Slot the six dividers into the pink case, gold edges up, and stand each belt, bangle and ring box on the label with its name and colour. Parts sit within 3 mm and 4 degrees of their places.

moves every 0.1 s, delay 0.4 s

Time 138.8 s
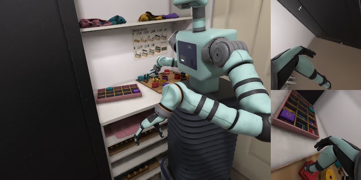C523 R527628588500600502414500551058t513504604i518574605m503575605e618587560 L504607376500600500597500524081t513510603i518411604m503410605e592584353

R500499500
hold
hold
hold
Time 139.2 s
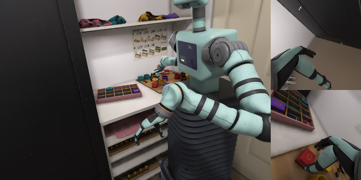C523 R532630593500600500417500556058t513504604i518574605m503575605e622584558 L504607376500600500597500524081t513510603i518411604m503410605e592584353

hold
R499500500
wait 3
R501505500
R501511501501499500500
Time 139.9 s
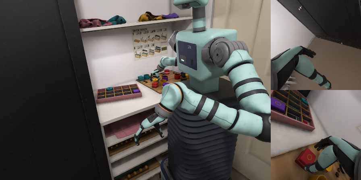C523 R532630592500600500417500556058t513504604i518574605m503575605e621585558 L504607376500600500597500524081t513510603i518411604m503410605e592584353

R500511501
R500509500
R500505500
hold
hold
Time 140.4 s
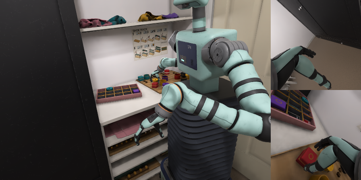C523 R532633593500600501417500556058t513504604i518574605m503575605e621586556 L504607376500600500597500524081t513510603i518411604m503410605e592584353

Rt500503500i500497500m500497500
R499500500t500509500i500492500m500492500
Rt500512500i500488500m500488500
Rt500512500i500489500m500488500
Rt500503500i500498500m500499500
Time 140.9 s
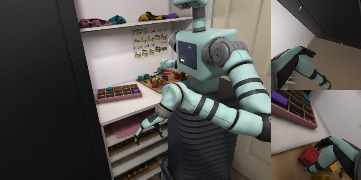C523 R532635593500600501417500556057t513505604i518574605m503575605e621587556 L504607376500600500597500524081t513510603i518411604m503410605e592584353

Rt500511499i500495499m501500499
Rt501519496i500491498m501498498
R500498501t501519496i500489498m500495498
R500490501t501520496i500486498m500492499
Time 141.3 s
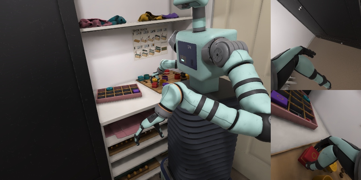C523 R532636592500600501417500556042t513511605i518566606m503566606e620587556 L504607376500600500597500524081t513510603i518411604m503410605e592584353

R500481500m500491499
R500471499
R496464498499498500500t502519496
R481468492499495500500
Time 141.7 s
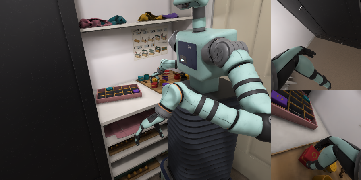C523 R532634593500600501417500556041t513514604i518567605m503567605e621586557 L504607376500600500597500524081t513510603i518411604m503410605e592584353

R465477485500492500500
R456487481500490500500
R454495480500489501500
R454498480500488501500
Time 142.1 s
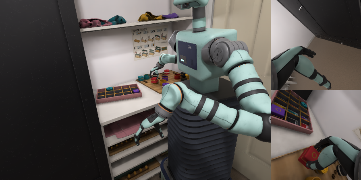C523 R528621591500600500415500552041t513513604i518566605m503567605e620582565 L505607376500600500597500524081t513510603i518411604m503410605e592584353

R454498479500488500500e452516521
R454498479500489500500e450515517
R454498479500489501500e450511514
R454498479499489501500e450508511
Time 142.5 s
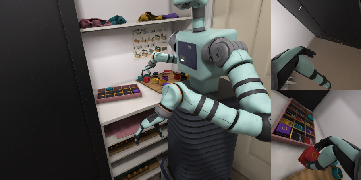C523 R508618582500600500407500538041t513513604i518566605m503566605e602588578 L504607376500600500597500524081t513510603i518411604m503410605e592584353

R455498479499489500500e450506507
R455498479500489500500e450505503
R455498479500488501500e451503500
R455498479500488501500e452502497
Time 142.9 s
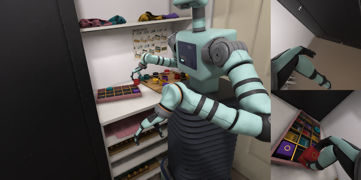C523 R487618572500600500402500521041t513513604i518566605m503566605e579593585 L504607376500600500597500524081t513510603i518411604m503410605e592584353

R455499479499489501500
R455500479499489501500
R456501479500490501500
R457505480500491501500
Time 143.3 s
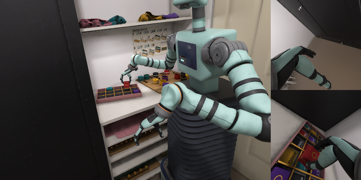C523 R466618562500600501400500503041t513513604i518566605m503566605e556594585 L504607376500600500597500524081t513510603i518411604m503410605e592584353

R460507481499492501500
R471508485499495501500
R482508490500497501500
R492504495
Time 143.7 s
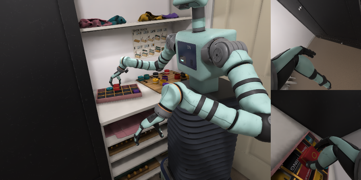C523 R446619553500600501401500488041t513513604i518566605m503566605e536593580 L504607376500600500597500524081t513510603i518411604m503410605e592584353

hold
R501499500
hold
R501501500
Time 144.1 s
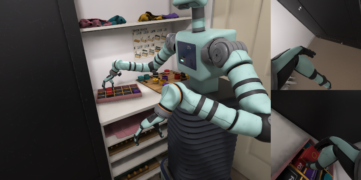C523 R436622549500600501402500483041t513513604i518566605m503566605e528593574 L504607376500600500597500524081t513510603i518411604m503410605e592584353

R502507500501501501500
R503514500e505509493
R502519500501500501500t503520496i499487498m500493498
R502520500
